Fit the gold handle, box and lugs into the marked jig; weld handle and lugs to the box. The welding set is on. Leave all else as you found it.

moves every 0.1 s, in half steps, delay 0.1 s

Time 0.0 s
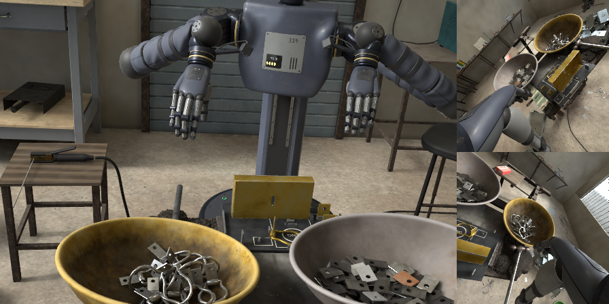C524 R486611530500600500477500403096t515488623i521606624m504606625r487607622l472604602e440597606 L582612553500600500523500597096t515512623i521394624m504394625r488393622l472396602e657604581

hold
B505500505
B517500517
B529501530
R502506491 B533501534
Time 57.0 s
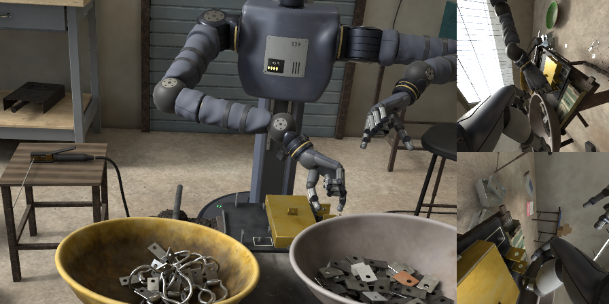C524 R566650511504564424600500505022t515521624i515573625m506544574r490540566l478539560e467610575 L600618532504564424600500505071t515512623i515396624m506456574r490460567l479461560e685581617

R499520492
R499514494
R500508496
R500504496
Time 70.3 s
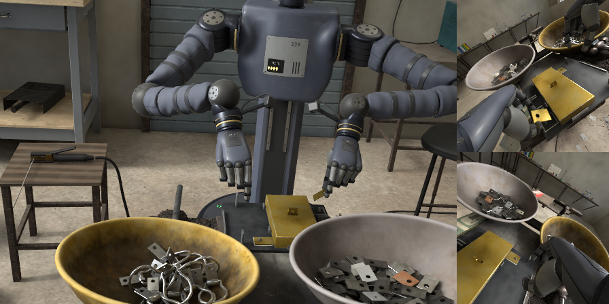C524 R516639506517598497510495401024t515519624i515574625m506543574r490540566l479539559e451617587 L568649530476597494504507600014t515473624i515435626m507455563r490457556l478458551e661597574

L500522504509486509500
L498520502507492505500
L498516502
L500508500
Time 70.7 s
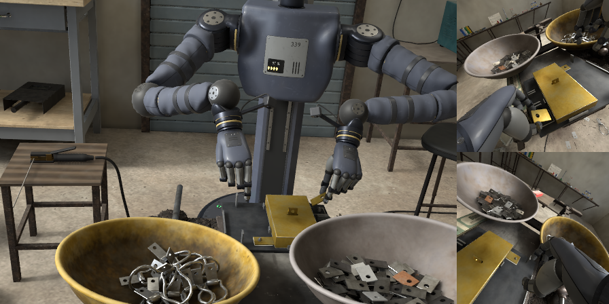C524 R516639506517598497510495401024t515519624i515574625m506543574r490540566l479539559e451617587 L568654531470595497495501600014t515473624i515435626m507455563r490457556l478458551e660600574

hold
L500500500
hold
hold
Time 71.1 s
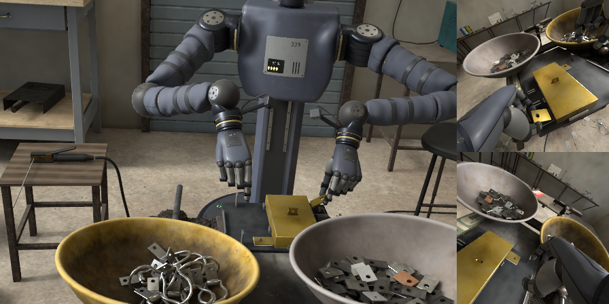C524 R516639506517598497510495401024t515519624i515574625m506543574r490540566l479539559e451617587 L568654531470595497495501600014t515473624i515435626m507455563r490457556l478458551e660601574

Rt500497501i500505501m500500504r500500501
Rt500488502i501514502m499502520r500498512l501498505 Lt500485496i503516495
Rt500477501i503523501m498522542r498512541l501500526
Rt500474498i505523498m497555544r497542553l497524545
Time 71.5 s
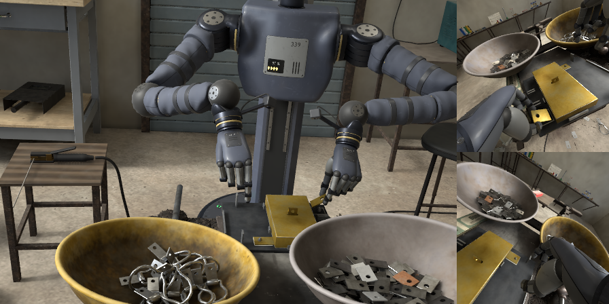C524 R516639506517598497510495401038t515511626i516585627m506543589r490538575l480537564e451617587 L568654531470595497495501600014t514473624i515435626m507455563r490457556l478458551e660601574

Rt500482497i504516497m499552527r497564538l491558538
Ri503508498m500533507r500546514l492561514
Rm501516499r501522500l496535497
Rm500509499r500511498l500515493 Lt503485497
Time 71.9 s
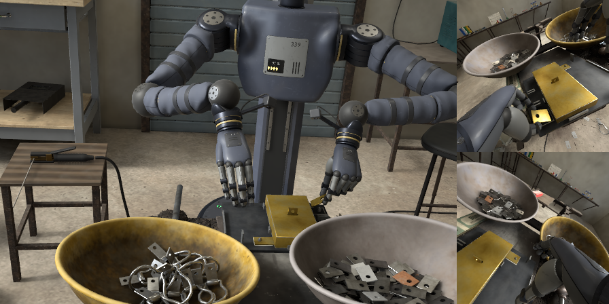C524 R516639506517598497510495401096t515489623i521605624m504599626r487598624l471596607e451617587 L568654531470595497495501600013t513473624i516435626m507455563r490457556l478458551e660601574

R498500502t500504501i500496501m500496499r500501498l501497502
R489494505t500511501i500488501m500488500r500492499l501493503 L498502500
R477488509498500500500t500515501m500488500r500490499l501494503 L496506498500498500500
R455484513496500502500t500512500i500492499m500488500r500489500l500493503 L494510499
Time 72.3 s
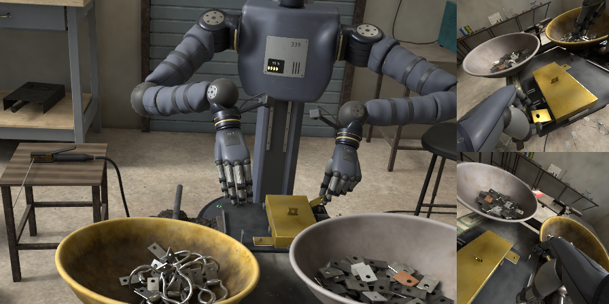C524 R514638506517598496510495401083t515497625i521595627m504595625r488597622l472595607e450617587 L567655531470595497495501600014t514474625i516435626m507455563r490457556l478458551e660601574

R436482517496502504500t500511500i500492499m500488500r500488500l500489502 L492512499
R410480526495502507500t500512500i500490500m500488500r500488500l500489502 L496512498
R393480534493502509500t500511500i500489500m500495500r500490500l500495500 L498512500
R382484542493504511500t500503500i500495500m500495500r500495500l500496500e422476573 L502512502
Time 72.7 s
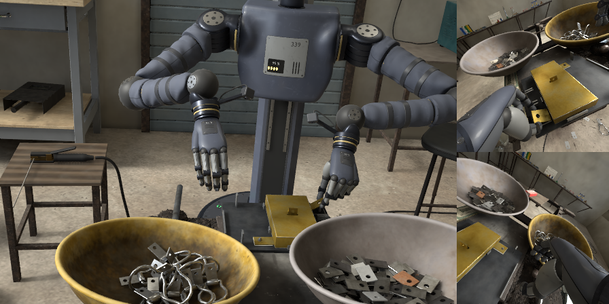C524 R498634511513599492509491401055t515512625i521584626m504581625r488582622l472584609e441616594 L566657531470595497494501600014t514474625i516435626m507455563r490457556l478458551e659602573

R378488546493504513500t500502500i500495500r500497500l500496500e423470583 L502512502
R379496554494504515500i500499500m500499500 L504512500
R382500562496504515500t500507499i500496499m500499499 L502510500
R387506567499504512500t500501500i500498500m500499500 L502508500
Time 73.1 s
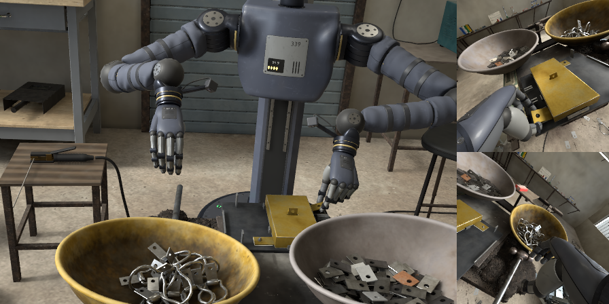C524 R472632521503599487507486401047t515516625i521578626m504578625r488578622l472580609e425610612 L567660531470595497494501600014t514474625i516435626m507455563r490457556l478458551e659603574

R389508571501504512500t500506499i500496500m500497500 L500506500t503484496i502515496
R394514576502504514500t500498500i500501500m500500501
R397518582504504514500i500501500
R401524586506504513500m500501500
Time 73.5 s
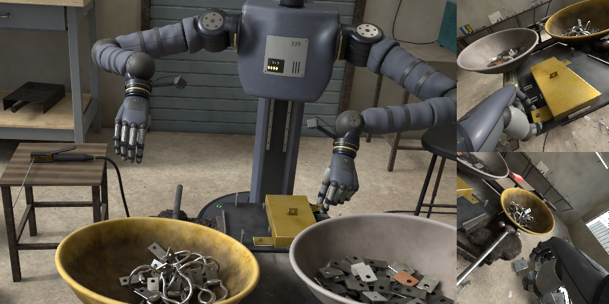C524 R448635537493599487505487401042t515519624i521576625m504576625r488578622l472579609e413600635 L567661531470595497494501600014t515474625i516435626m507455563r490457556l478458551e659604574

R403526587508504513500
R405528589509504511500
R408528593509504511500e511396577
R412530597509504511500e520404566
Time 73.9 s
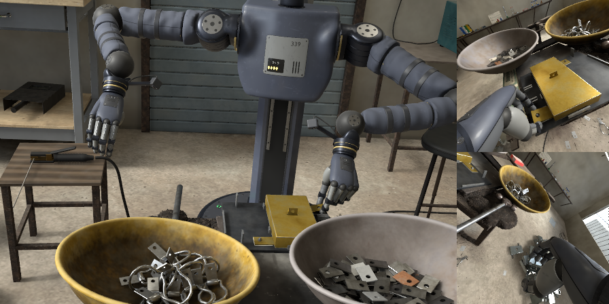C524 R427640556484598493503493400045t515517624i521577625m504577625r488578622l472579609e410579657 L567661531470595497494501600014t515473625i516435626m507455563r490457556l478458551e659604574

R415530598509504509500
R417530600511502509500
R419528602511500509500
R421526604509500507500
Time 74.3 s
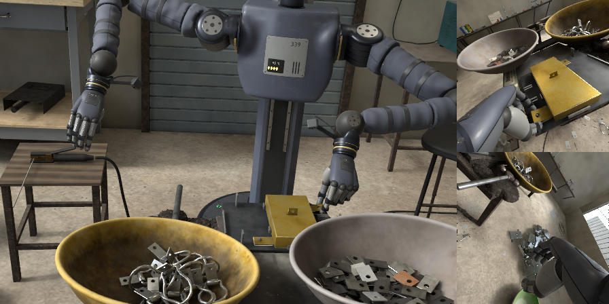C524 R409647578477597500502500400045t515517624i521577625m504577625r488578622l472579609e415559669 L567661531470595497494501600014t515473625i516435626m507455563r490457556l478458551e659604574

R423524605509500507500
R427522603509500505500
R433520598507498505500
R433516600507498505500
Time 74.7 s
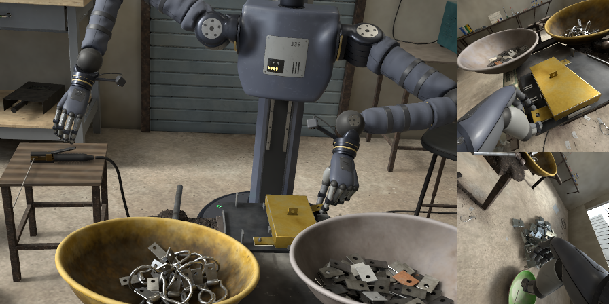C524 R392652601472596505502506400045t515517624i521577625m504577625r488578622l472579609e422544670 L567661531470595497494501600014t515473625i516435626m507455563r490457556l478458551e659604574

R432514606506498503500
R432512612504496502500
R434512614504496502500
R435510618504496502500
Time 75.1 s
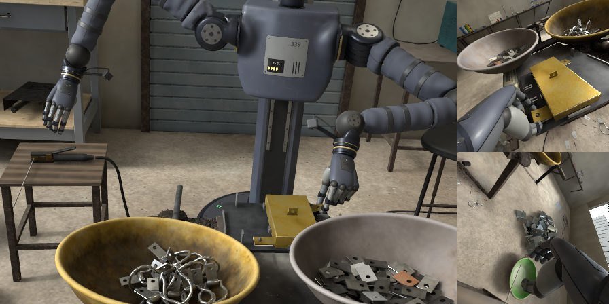C524 R378654624470595508504510401045t515517624i521577625m504577625r488578622l472579609e423536658 L567661531470595497494501600014t515473625i516435626m507455563r490457556l478458551e659604574

R437506618502496500500
R439504620502494500500
R441504621502494500500
R445504621502494500500
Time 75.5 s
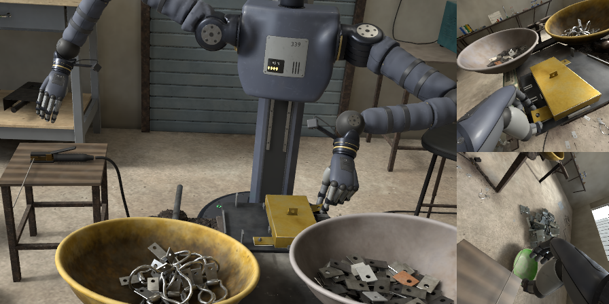C524 R364655650469595508508511401045t515517624i521577625m504577625r488578622l472579609e420542659 L567661531470595497494501600014t515473625i516435626m507455563r490457556l478458551e659604574

R449502620500494500500
R456508610500496500500
R464516593502496500500
R474522569502496502500
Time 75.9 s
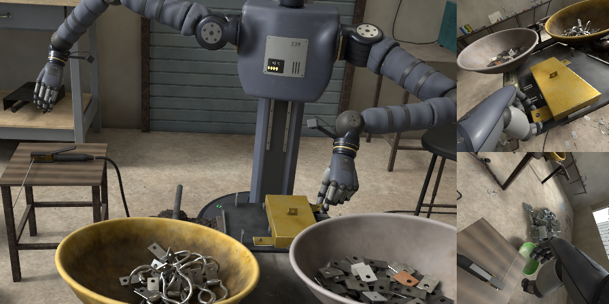C524 R353657676470595507513511401045t515517624i521577625m504577625r488578622l472579609e414561664 L567661531470595497494501600014t515473625i516435626m507455563r490457556l478458551e659604574

R481524548
R489522525500498502500
R495520509
R500514502
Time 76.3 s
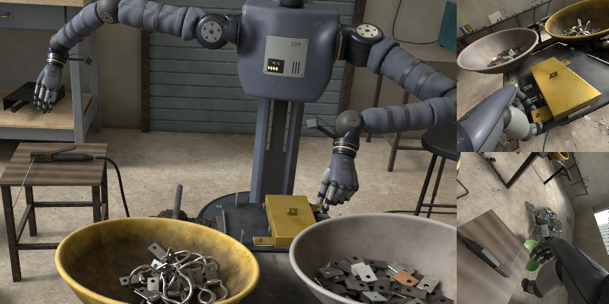C524 R351662683469595506514511402045t515517624i521577625m504577625r488578622l472579609e412571665 L567661531470595497494501600014t515473625i516435626m507455563r490457556l478458551e659604574

hold
hold
hold
hold
hold
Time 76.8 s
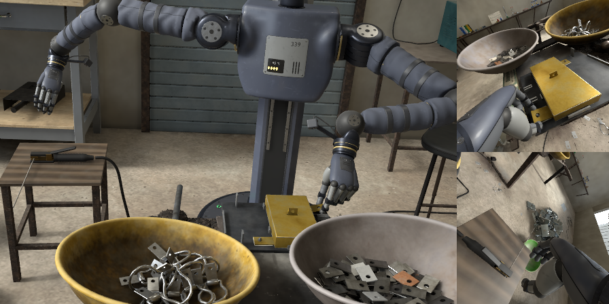C524 R351663683469595507514512402045t515517624i521577625m504577625r488578622l472579609e412573665 L567661531470595497494501600014t515473625i516435626m507455563r490457556l478458551e659604574

R500500502
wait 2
Lt502486496i501514495
Lt501494499i500506499
R502498498 Lt500501500i501500500
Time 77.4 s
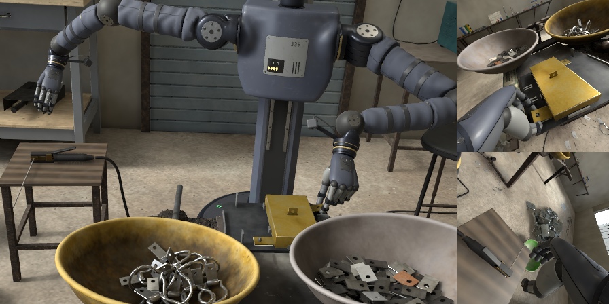C524 R351663683469595507514512402045t515517624i521577625m504577625r488578622l472579609e412573665 L567661531470595497494501600014t515473625i515435626m507455563r490457556l478458551e659604574

R502498496 Lt500502500i501498500
Lt500503500i501498500
R500500496 Lt500504500i500497500
Lt500508500i500493500m500501504r500501502l500501501
